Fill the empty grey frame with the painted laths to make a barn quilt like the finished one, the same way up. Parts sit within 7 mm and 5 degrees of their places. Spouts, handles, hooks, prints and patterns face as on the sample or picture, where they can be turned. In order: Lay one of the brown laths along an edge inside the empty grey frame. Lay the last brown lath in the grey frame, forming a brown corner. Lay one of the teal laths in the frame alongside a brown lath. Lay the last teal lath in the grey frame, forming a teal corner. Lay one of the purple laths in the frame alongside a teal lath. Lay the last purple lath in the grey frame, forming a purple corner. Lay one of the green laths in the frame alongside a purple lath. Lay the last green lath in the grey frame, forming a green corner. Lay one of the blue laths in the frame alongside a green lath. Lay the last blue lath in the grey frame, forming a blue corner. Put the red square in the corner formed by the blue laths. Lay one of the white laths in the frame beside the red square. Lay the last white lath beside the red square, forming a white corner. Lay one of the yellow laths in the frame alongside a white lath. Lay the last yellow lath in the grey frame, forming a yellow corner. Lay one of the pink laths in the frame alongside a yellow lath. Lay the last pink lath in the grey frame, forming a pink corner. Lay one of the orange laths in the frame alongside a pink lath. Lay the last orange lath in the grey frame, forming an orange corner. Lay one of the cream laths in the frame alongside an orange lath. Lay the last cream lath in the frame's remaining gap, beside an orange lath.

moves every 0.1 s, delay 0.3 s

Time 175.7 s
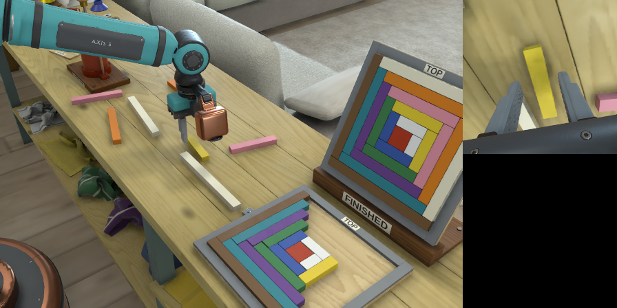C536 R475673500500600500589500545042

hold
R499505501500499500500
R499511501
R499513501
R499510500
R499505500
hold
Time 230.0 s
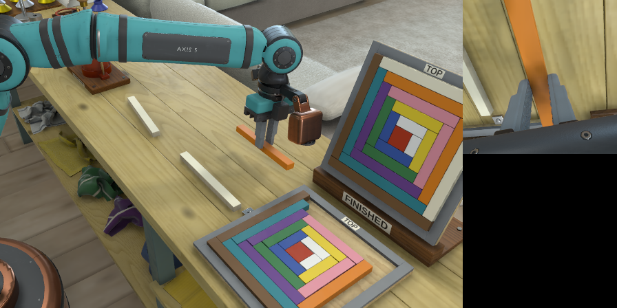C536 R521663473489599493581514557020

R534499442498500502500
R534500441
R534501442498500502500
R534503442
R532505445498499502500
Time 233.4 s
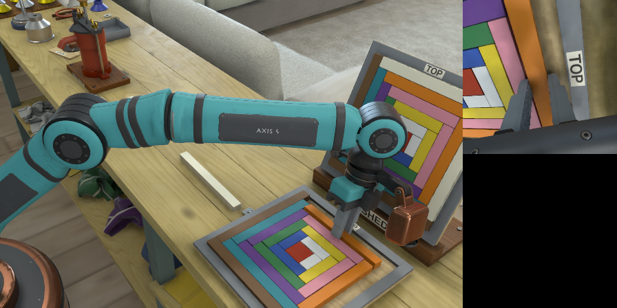C536 R553675417481597487579523557020

hold
R498498500
R495498498
R491498495
R491498495
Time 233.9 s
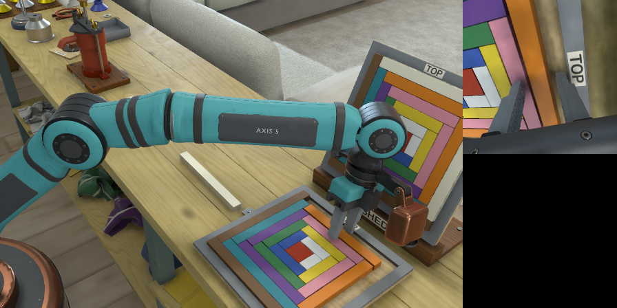C536 R553675417481597487579523557037

hold
hold
hold
R501496502500500500504
R503494503
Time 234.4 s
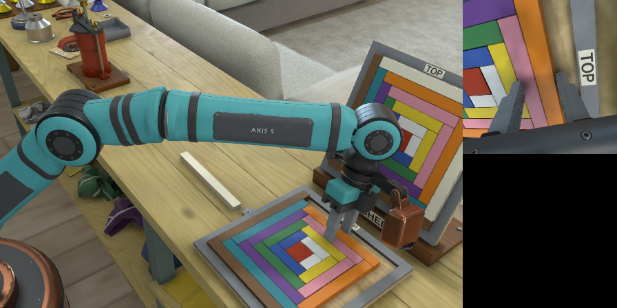C536 R551675416481597487579523557038

R503488503
R500483503
R493478507500500499500
R486476514
R475479524501501498500
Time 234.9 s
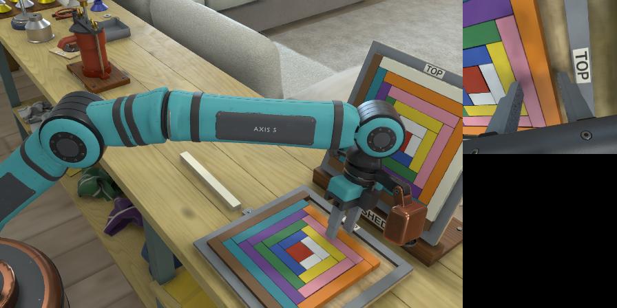C536 R552672416481597487579523557042

R467484533
R458489542502502498500
R453492548502502498500
R450495551502502497500
R450497551
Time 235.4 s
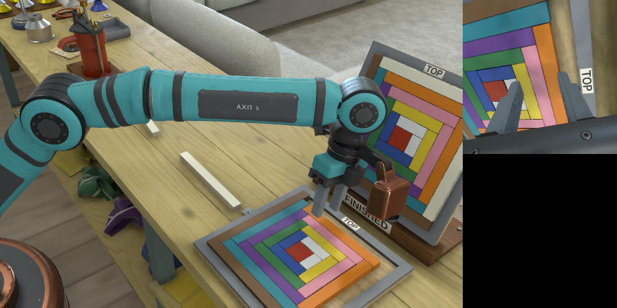C536 R543665425483598488580521556042

R450498551501501498500
R451499550502501498500
R450498551502502498500
R450498551502502498500
R450498551502502498500
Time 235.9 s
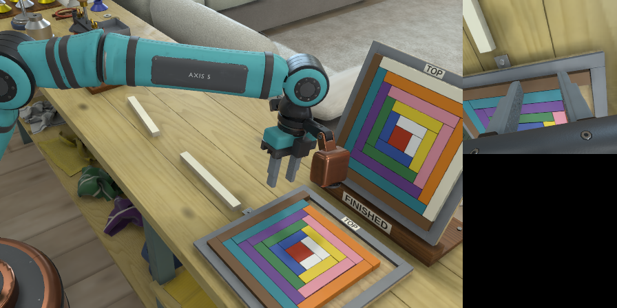C536 R522664447486598490582518555042

R450498551502501498500
R450498551502501498500
R450498551501501498500
R450499551501502498500
R450499551502502498500
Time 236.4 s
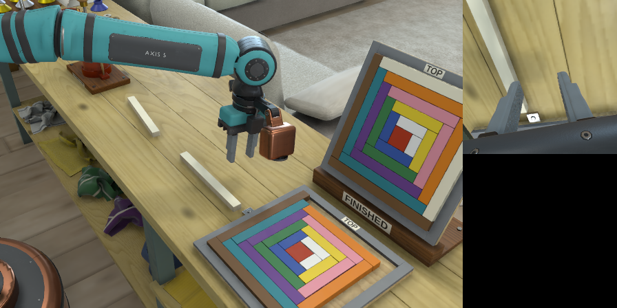C536 R501664469489599493584513553042

R450499551502502498500
R450498550502501498500
R450498551502501498500
R450498551502501498500
R451499551502502498500
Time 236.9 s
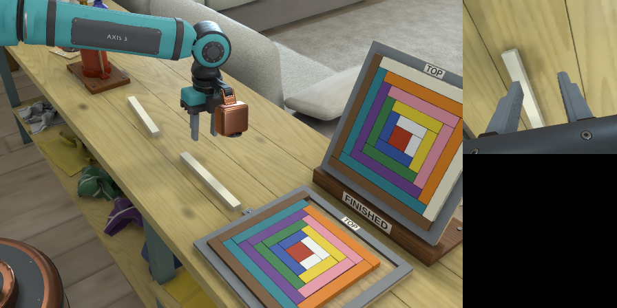C536 R480664491492600495585510551042

R451501550502502498500
R451503550502502498500
R451505550502501498500
R453507549501501498500
R456509545501501498500
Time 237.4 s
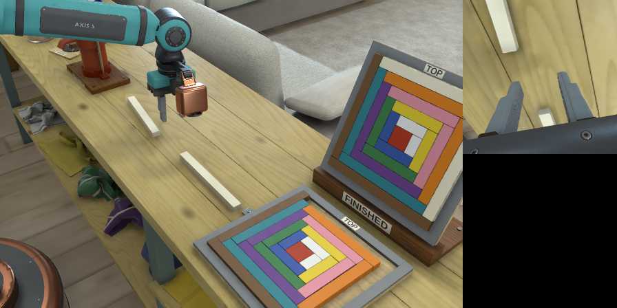C536 R459665513495600497587506549042

R463512538502502498500
R471513530
R480513520502501499500
R488511513501501499500
R493507506
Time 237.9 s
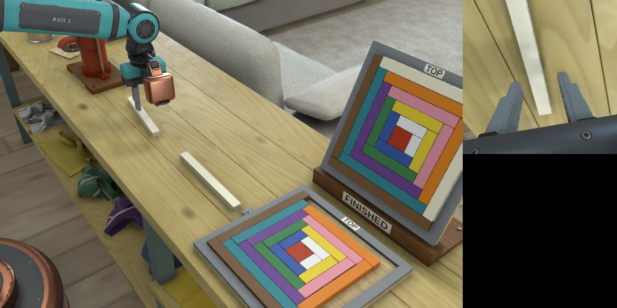C536 R439670533499600499588501547042

hold
hold
hold
hold
hold
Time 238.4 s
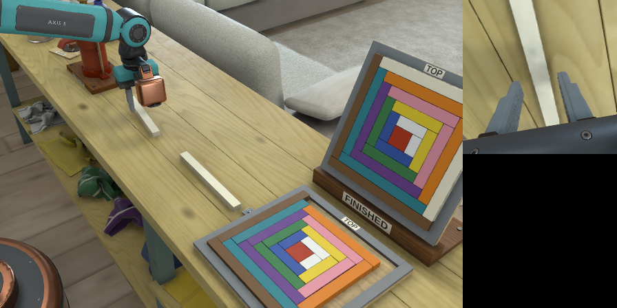C536 R435673537500600500589500546042

R500499499
R500499498
hold
R500499499
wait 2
R499505500
R499511500501499500500
R500514500
R500511500
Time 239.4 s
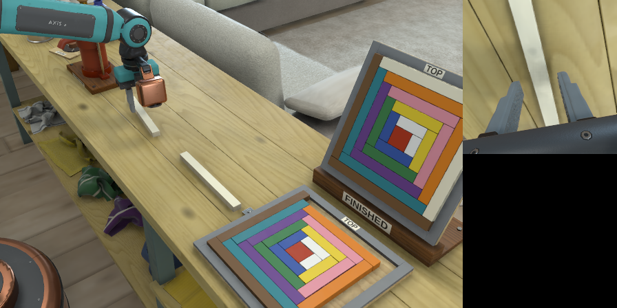C536 R436673537500600500589500546042

R499506499
R499502499
hold
hold
R499499500500500500460
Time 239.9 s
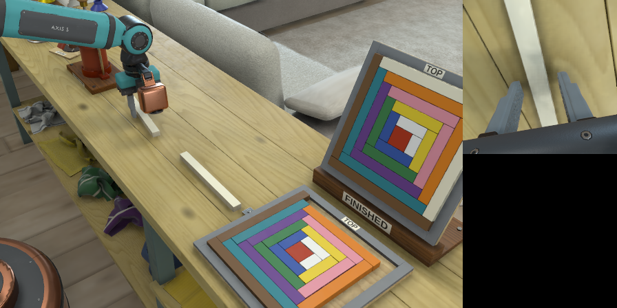C536 R436678537500600500588500547042

R499499500500500500460
R499499500500500500460
R500499499500500499479
R500497499
R500489499
R500479499500500500500
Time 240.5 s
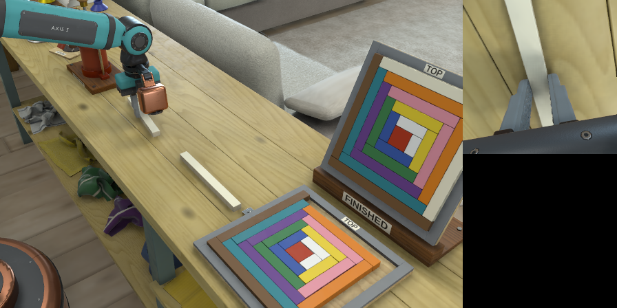C536 R436678537500600500588500547021

R504470493500497500500
R510468485500494500500
R519472472500489500500
R527478462500486500500
R534485452500484500500
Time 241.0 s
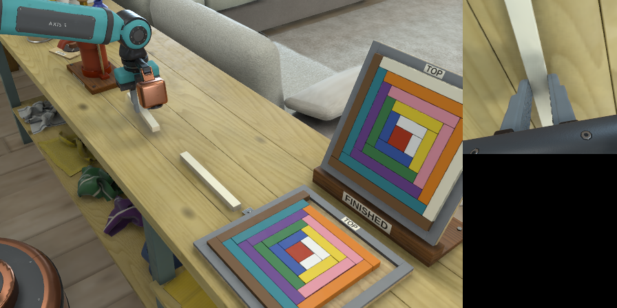C536 R437671536500600500587500549020

R538490446500484500500
R540495442499484500500
R541497441499483500500
R541499442499483499500
R541499442500483499500
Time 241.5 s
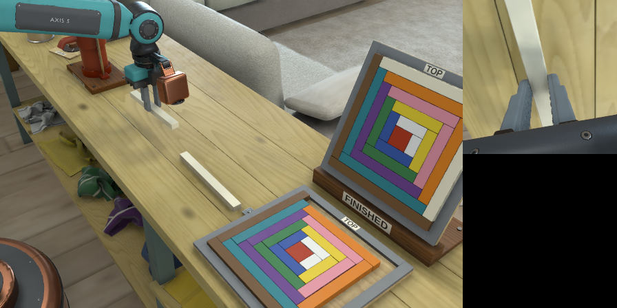C536 R448664520500600501576500564020

R541499442500484499500
R541499442499484500500
R542500442499484500500
R542499442499483499500
R541499442500483499500
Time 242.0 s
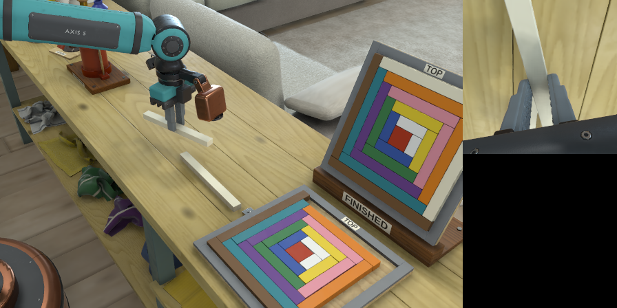C536 R468663493499600501556499583020

R541499442500483499500
R541499442499483500500
R541499442499484500500
R541499442499484499500
R541499443500484499500
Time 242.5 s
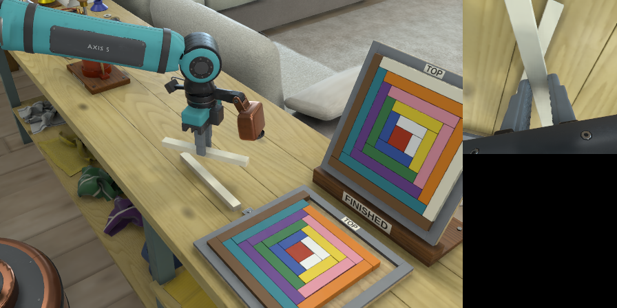C536 R484663470499600501536499593020

R540499443500483499500
R540499443499483500500
R540498443499483500500
R541498443499484500500
R541498443500484499500
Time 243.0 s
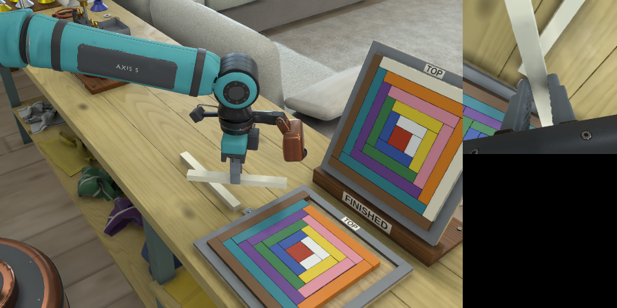C536 R505664443499600501508499600020

R541499443500484499500
R540500443500483499500
R540500443499483500500
R540501443499483500500
R540502444499484500500
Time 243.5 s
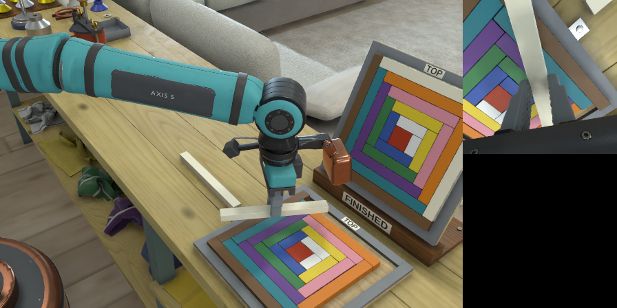C536 R523663418499600501484499599020

R538505446500484500500
R535506450500484499500
R530508458500484499500
R523508466500485500500
R516508477500488500500
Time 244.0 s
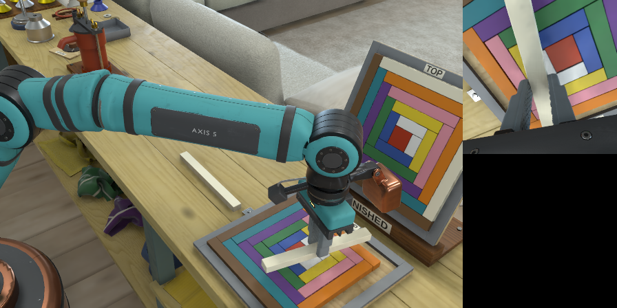C536 R541665393499600500459500591020

R509507486500491500500
R504504493
R501500498
R499499500499499500500
hold
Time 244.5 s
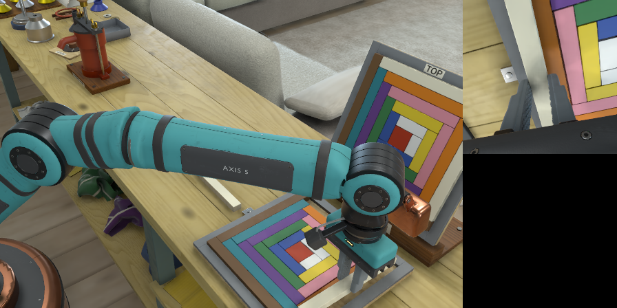C536 R550669381499600500443499582020

hold
R498504500
R497510500500500499500
R495510501
R494506502
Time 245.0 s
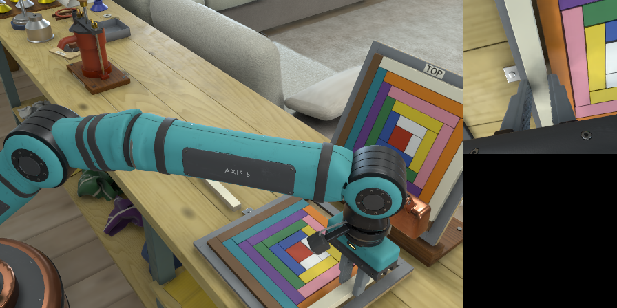C536 R550670381499600499441500581020

R494502502503499502500
R496502501506499504500
R498503499509500507500
R499503499510500508500
R499502500508500506500
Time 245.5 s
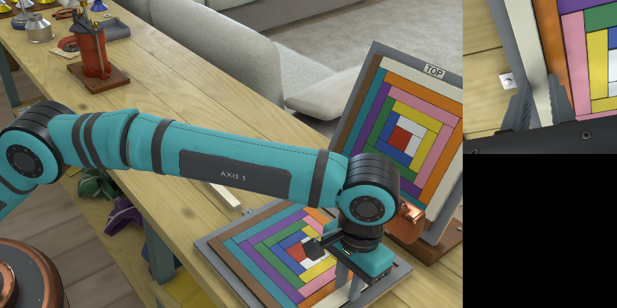C536 R548673381500600500441500581020

hold
hold
hold
R499498500500500500522
hold
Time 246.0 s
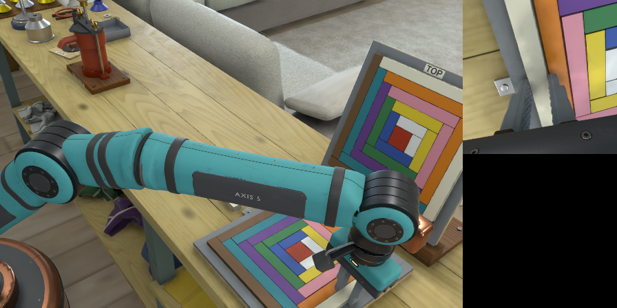C536 R548675381491599512442485580020

hold
hold
hold
hold
hold
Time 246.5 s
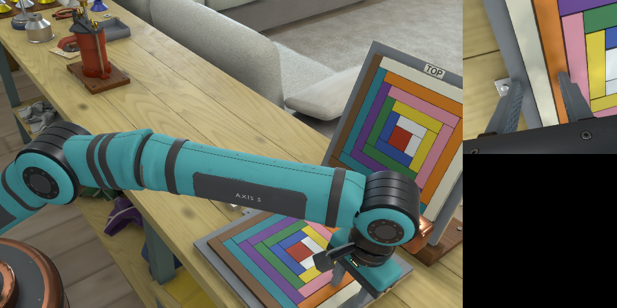C536 R549675381491599512442485580042

hold
R498498501
hold
hold
R498498501
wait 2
R499491501
R498484502500501500500
R494478506500505499500
R489477513499509499500
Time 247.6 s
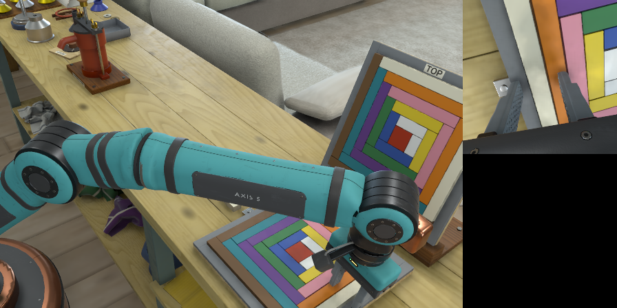C536 R548674381491599512442485580042

R481479524499516499500
R475483534498520499500
R468489543498523499500
R464492548498524499500
R462495550498524499500
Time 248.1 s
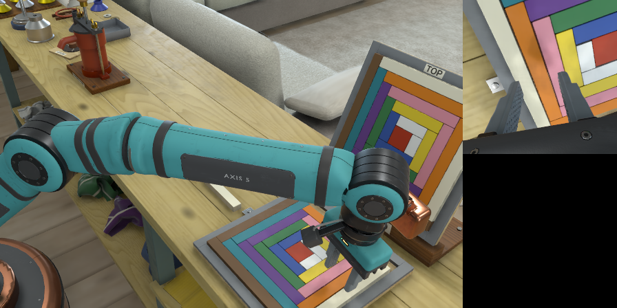C536 R544667386493599512452486587042

R462497550498524499500
R462498551497524499500
R461498550497524499500
R461498551498524500500
R461498550498524500500
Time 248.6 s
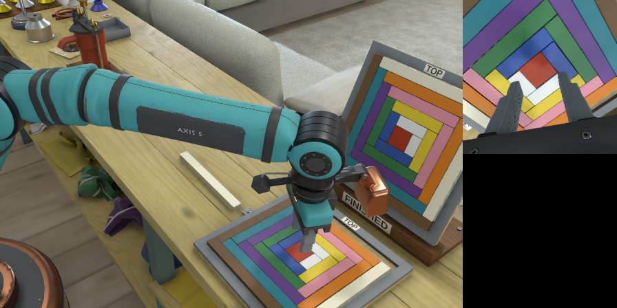C536 R529665407498599511486489598042

R461498550498524500500
R461498550498524500500
R461499550498524501500
R461501550498524501500
R461503551498524501500
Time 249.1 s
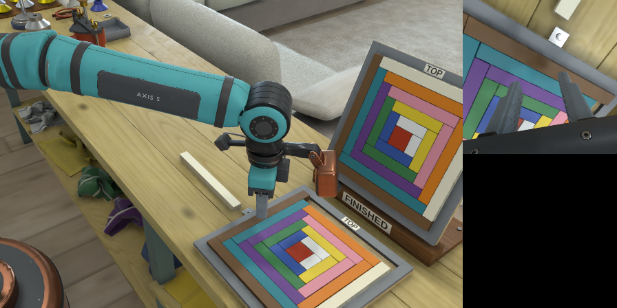C536 R511665431502600506526493596042

R461503550498524501500
R463505548498524501500
R465508544498524502500
R470511537499524502500
R476512530499522502500
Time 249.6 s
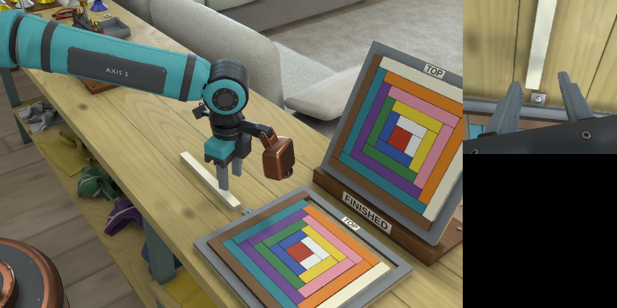C536 R495667452502600502559497581042

R483512521499518501500
R489510513499513501500
R494505506
R497502503500503500500
hold
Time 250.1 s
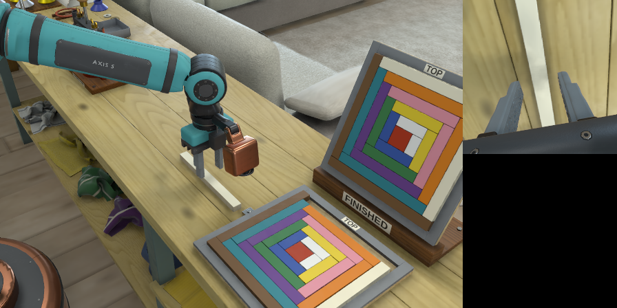C536 R485672464500600500581500559042

hold
hold
R499505500501500500500
R499511499
R499513499
R499510500
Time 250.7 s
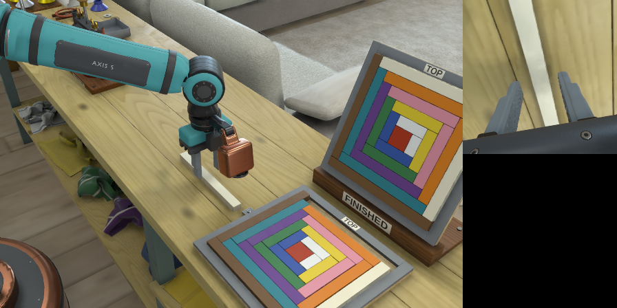C536 R485673465500600500582500557042

R498505501
hold
R499500500
R499499500
hold
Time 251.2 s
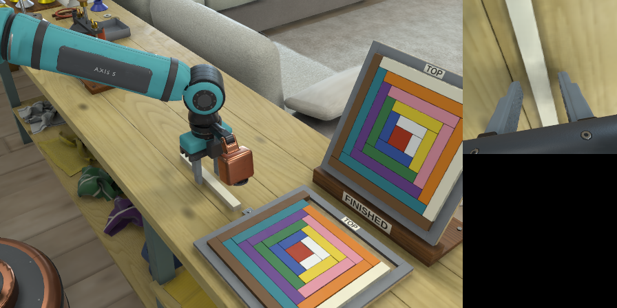C536 R485678465500600501582500557042

R499499501500500501460
R499498501500500501460
R499499500500500500472
hold
R499497500
R499488500
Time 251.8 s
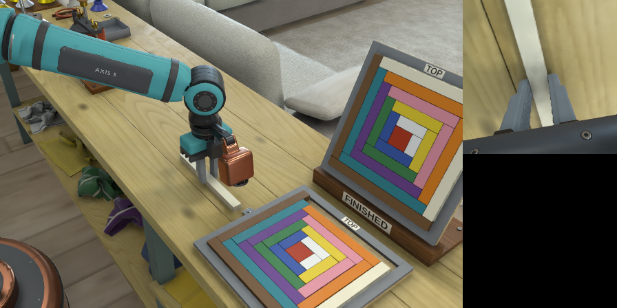C536 R485678465499600501582500557021

R500478500
R505469497
R513467492
R525472484
R535478478
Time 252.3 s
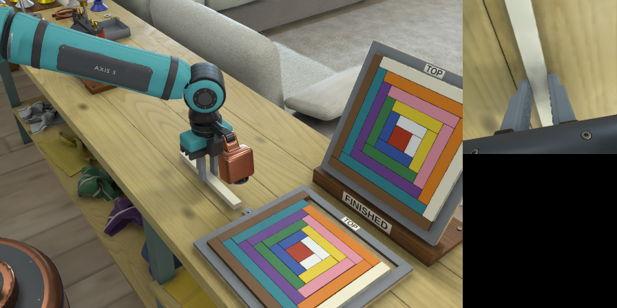C536 R485675465500600501582500557020

R545485472
R550490469
R553494467
R553497466
R554498466499499500500
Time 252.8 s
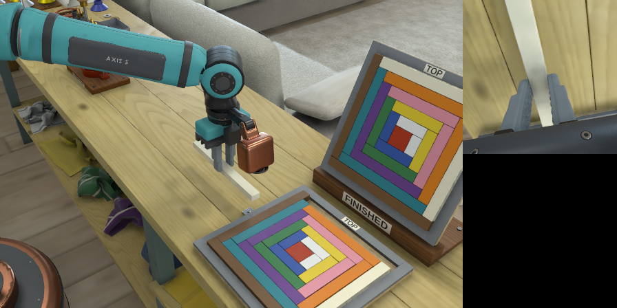C536 R496664458499600501582500557020

R554499466
R554500467
R553500467500500499500
R553501467
R553502467
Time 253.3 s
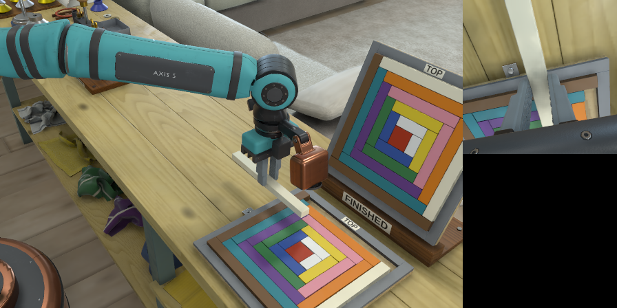C536 R523663442499600500582501557020

R551505468500499499500
R547506471
R539508475
R531508480
R521508487
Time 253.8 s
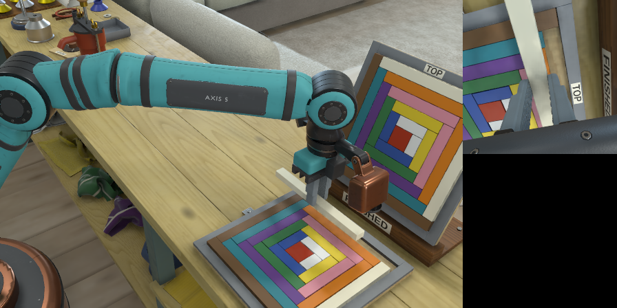C536 R544664429499600500582500558020

R513507492
R505504496
hold
hold
R499498500
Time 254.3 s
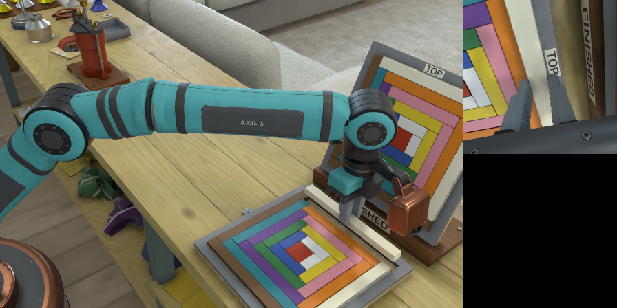C536 R558669421500600500581500558020

hold
R499499500
R499505501499499501500
R498510501
R497510501
R494506501500500501500
R494503501498500503500
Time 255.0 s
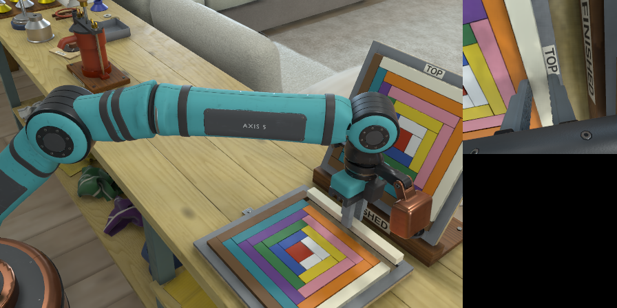C536 R558670420500600500581500558020

R496503501496500506500
R499504502493500509500
R500504502492500511500
R499501502494500508500
R499500501
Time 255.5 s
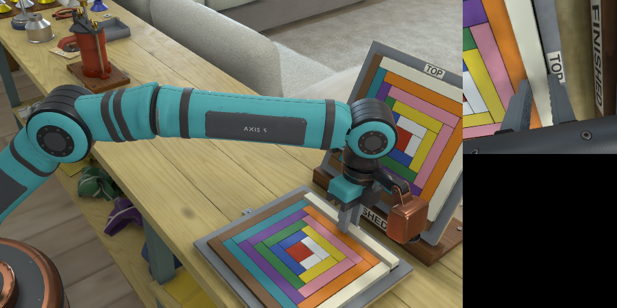C536 R557673420496600498581504559020

hold
R498498500500500500500
hold
hold
hold
R499498501500500500522
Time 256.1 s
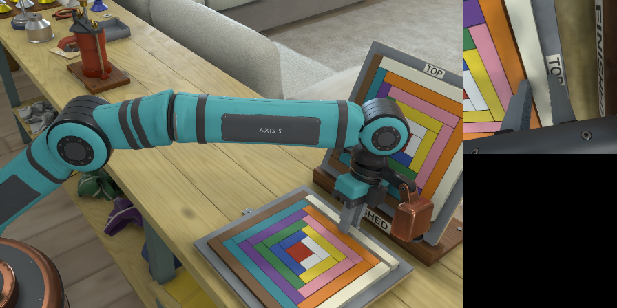C536 R557675421486599490580517558020

hold
hold
hold
hold
hold
R498492500
